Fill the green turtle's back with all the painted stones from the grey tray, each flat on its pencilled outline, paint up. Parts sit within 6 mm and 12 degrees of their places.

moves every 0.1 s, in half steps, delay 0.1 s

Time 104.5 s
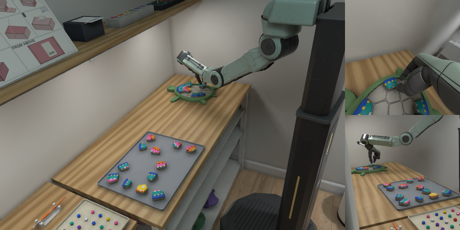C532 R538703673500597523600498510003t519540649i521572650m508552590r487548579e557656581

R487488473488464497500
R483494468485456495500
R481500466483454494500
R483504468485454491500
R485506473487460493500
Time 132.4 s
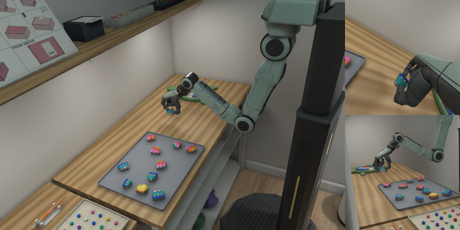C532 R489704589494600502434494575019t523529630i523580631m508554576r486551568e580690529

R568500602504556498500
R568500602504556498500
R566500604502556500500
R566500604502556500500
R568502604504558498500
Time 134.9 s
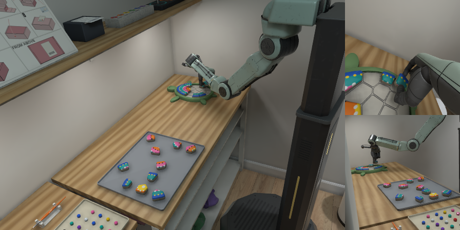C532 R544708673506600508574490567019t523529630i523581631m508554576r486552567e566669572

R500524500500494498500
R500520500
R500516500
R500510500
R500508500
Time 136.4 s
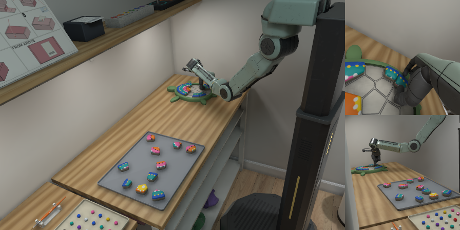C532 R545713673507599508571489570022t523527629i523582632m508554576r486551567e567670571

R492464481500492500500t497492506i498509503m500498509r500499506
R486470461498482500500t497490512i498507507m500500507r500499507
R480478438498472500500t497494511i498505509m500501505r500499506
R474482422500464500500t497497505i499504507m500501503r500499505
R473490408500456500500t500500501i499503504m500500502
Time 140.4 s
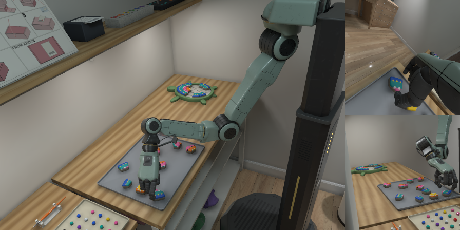C532 R470710445500600497485497401040t519516641i519597642m508552589r486548579e548677500

hold
hold
R500516500t501503494i501497495
R500532500t502505491i502495492
R500536500t502504491i502496492
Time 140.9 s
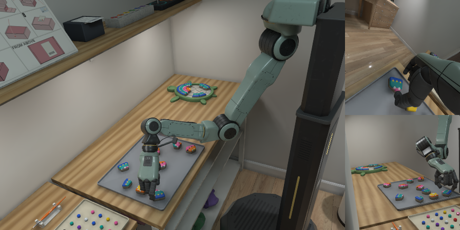C532 R470712445500600497485497401036t520518638i520595639m508552589r486548579e549678500

R500530500t501504493i501496493
R500522500t501504496i501496496
R500512500t501504498i501495498
Rt501503499
Ri500495499
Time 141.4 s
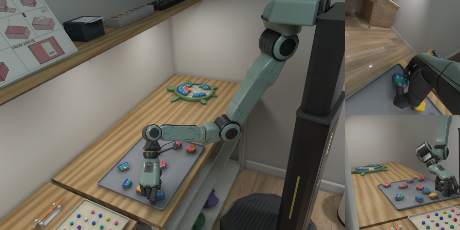C532 R470718445500600497485497401026t522524629i522587631m508552589r486548579e550679501

R500500500i500495500
Rt499499501i500498499
Rt499503500i501495498m500500498r500500498
Rt500507499i502492497m500500496r500500496
Rt500508498
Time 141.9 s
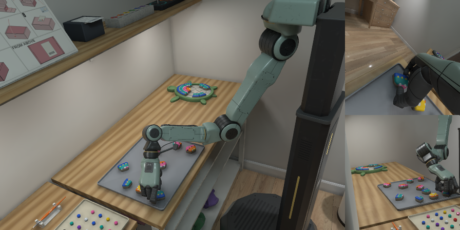C532 R470718444499600497485497401025t522524630i522585631m508552588r486548578e550679501

R500494500t500510497i501489497m500500496r500500496
R500486500m500500496r500500497
R498472500t501510496m500500496r500500497
R500460504500502500500i502489496m500500496r500501497
R504456520500508500500
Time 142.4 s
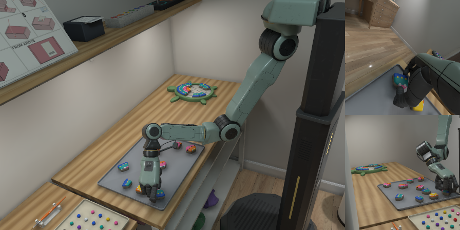C532 R469714445499600497484497401025t522525630i522585631m508552581r487549573e550678501

R510462539500516498500m500500496r500501497
R516470561500526498500
R520480580500534500500m500501497r500501497
R526490604500544500500
R532496619500552498500
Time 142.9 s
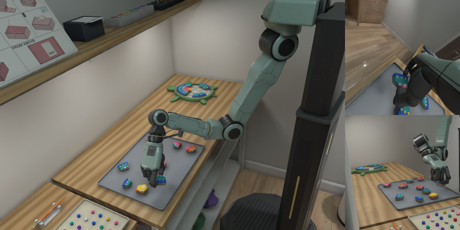C532 R473706460499600497462496408025t523525630i523585631m508553576r486550568e560685509

R533498627500554498500r500501499
R533496629500554500500
R533496629500554500500
R531496628500556500500
R531498628502556500500
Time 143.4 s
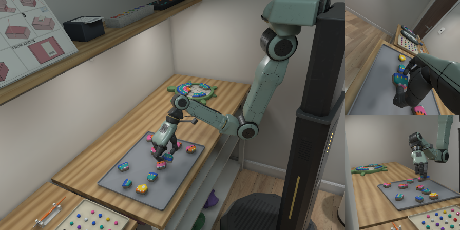C532 R482705495497600496421495439026t523525630i523585631m508553576r486551567e581692517

R531498628502554500500
R531498628502554500500
R531498630502556500500
R533498629502556500500
R533498629502556500500
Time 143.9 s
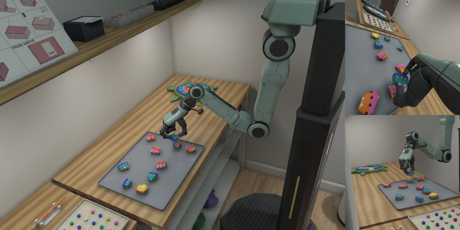C532 R490704531494600497401494487026t523525630i523585631m508553576r486551567e594693518

R531498628502556500500
R531500628502554500500
R531500630502554500500
R531500630504556500500
R531500630504556500500
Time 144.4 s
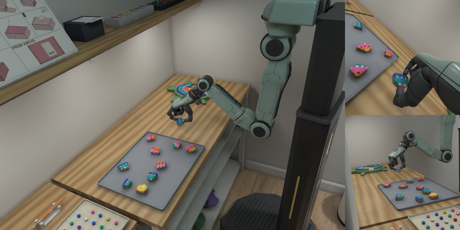C532 R499703566493600499408494538026t523525630i523585631m508553576r486551567e595693520

R531500630502556500500
R529502630502556500500
R529502630504556500500
R531502630504556500500
R531500630504556500500
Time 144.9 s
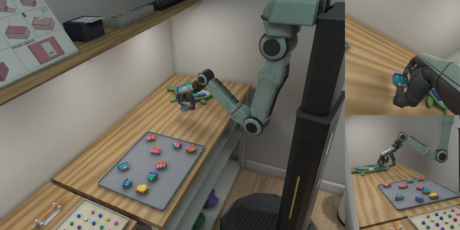C532 R508704601493600503440493580025t523525630i523585631m508553576r486551567e588692529

R529502630504556498500
R529502630504556498500t499509497m500501500
R529502630504556500500
R531502630504556500500
R531504630504554500500
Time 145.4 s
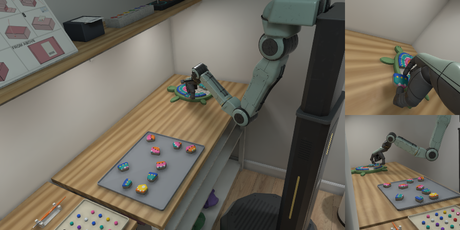C532 R516705636496600507488493599025t522525630i523585631m508554576r486551567e576686546

R529504628504554500500
R525504616504550498500t501508498i501493498
R522504606504546498500t501505499i500496500
R522502596504542500500t500496502i499502503m500498514r500497513
R512500561502526500500t500497502i500500503
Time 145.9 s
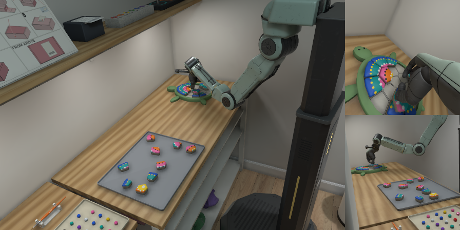C532 R524706668500600509535491593007t523537626i524572628m508554576r486551567e565672567

R504500524t500501502i500498503
hold
Rt499505500i500495500
R500500500500500500500t500505500i501494500
Rt500505500i501494500
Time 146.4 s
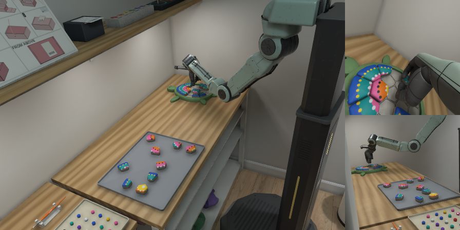C532 R525706673501600510542491590004t522538629i524569631m508552590r486548580e564670570

Rt500504500i501495500
Rt500504500i500496500
R500496498t500501500i499506500
R499486492t500496499i498511499
R501476486498500500500t500492500i498513499
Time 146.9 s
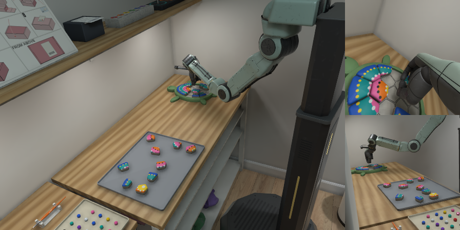C532 R526705673501600509542491590000t522543629i525567631m508552590r486548580e564670569

R500474478498502500500t500490500i499512499
R501478470498502500500t500489501i499511500
R500486462496502498500t500489500i499511500
R500492458496502498500t499489503i498511503
R500500458496502500500t496489508i497510508
